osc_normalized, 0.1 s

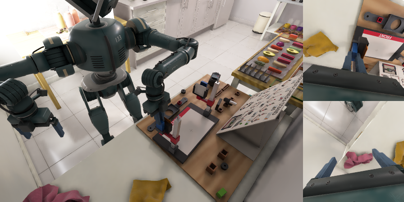R 349 -371 1018, 1 0 -100, 50 87 0, 110. L 506 42 979, 20 7 -98, -22 97 2, 12. Base. Camera 854 -231 1544, -59 39 -71, 55 84 0

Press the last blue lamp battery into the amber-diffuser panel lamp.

[0.000, 0.000, 0.000, 0.000, 0.000, 0.000, -1.00, -0.001, 0.000, -0.005, 0.000, 0.000, 0.000, 0.88, 0.000, 0.000, 0.000]
